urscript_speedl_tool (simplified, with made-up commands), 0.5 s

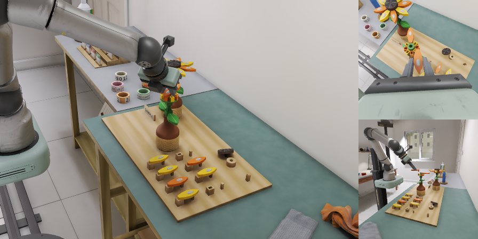R -8 553 1079, 25 77 59, 92 1 -40, 24. Base. Camera 816, 2 52 85, 100 -5 0

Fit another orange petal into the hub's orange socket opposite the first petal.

speedl(in_tool([0.005, -0.036, 0.020, 0.01, -0.01, -0.03]), a=5)
rq_move(255)
set_base([0.000, 0.000, 0.000])
